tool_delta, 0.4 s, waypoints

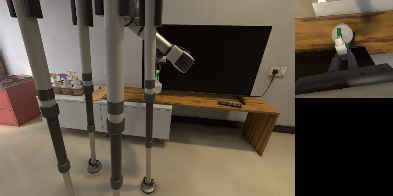R 89 237 1155, 0 97 25, -100 0 -1, 19. Base. Camera 905, 1 38 93, 100 -3 0

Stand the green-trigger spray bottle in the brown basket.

R500500500500500500481 B481577509
